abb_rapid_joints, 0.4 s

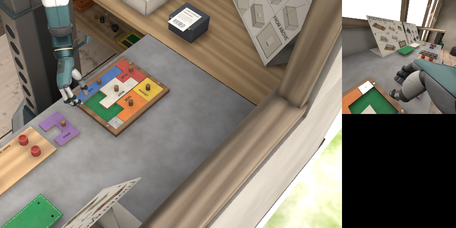R joints 31 75 129 -74 49, 417 -171 91, 53 21 -82, 38 -92 1, 27, tips 15 26 125, 24 67 125, 6 68 125. Torso joints 878. Base. Camera 1254 -688 1311, -39 45 -80, 69 72 7
MoveAbsJ [30.6,75.3,129.2,-73.6,48.5], vmax, fine, tool0;
g_MoveTo 26.8;
Set_thumb [15.3,25.7,124.7];
Set_index [23.6,67.2,125.4];
Set_middle [5.9,67.8,125.1];
Set_torso [877.8];
Set_base [0.0,0.0,0.0];

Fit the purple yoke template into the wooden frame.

MoveAbsJ [39.9,78.8,120.7,-69.2,52.8], vmax, fine, tool0;
g_MoveTo 26.4;
Set_thumb [15.4,25.0,123.9];
Set_index [23.6,67.1,125.4];
Set_middle [5.9,68.1,125.3];
Set_base [0.1,0.0,0.0];
